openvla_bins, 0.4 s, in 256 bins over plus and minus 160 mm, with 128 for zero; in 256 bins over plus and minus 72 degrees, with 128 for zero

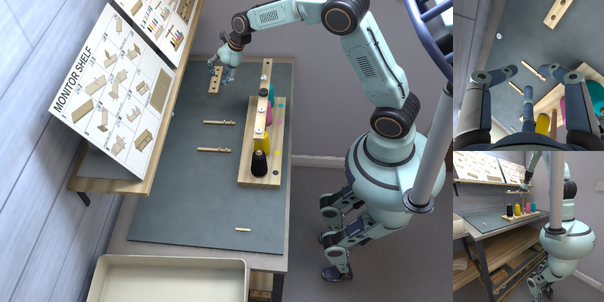R -20 -283 1463, -34 54 77, 94 28 21, 42, tips 0 -29 147, 25 14 146, -25 14 146. Base. Camera 2053, -8 -61 -79

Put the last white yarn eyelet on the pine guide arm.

73 160 163 128 123 133 75 128 128 128 128 128 128 128 128 128 128 128 128
